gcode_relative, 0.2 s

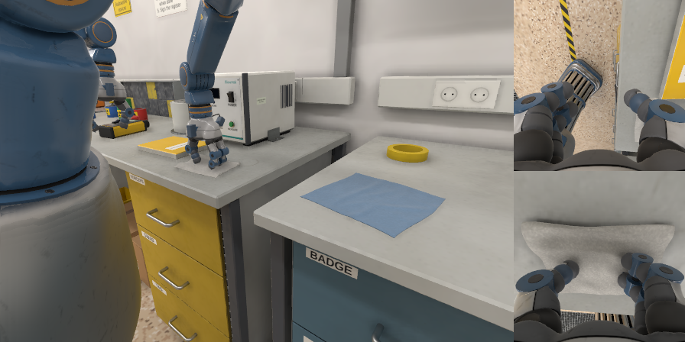R 548 -231 904, -1 0 -100, -63 -77 1, 50, tips 0 -37 116, 16 35 117, -15 36 118. L 581 24 1013, -7 8 -99, 70 -71 -10, 60, tips 0 42 116, 16 -40 117, -15 -40 118. Camera -198 -318 1135, 93 -7 -35, -9 -100 -4

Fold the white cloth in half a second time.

T1 G91 G1 X0.0 Y0.0 Z0.0 A0.0 B0.0 C0.0 S50.7
T2 G91 G1 X0.0 Y0.0 Z0.0 A0.0 B0.0 C0.0 S60.4
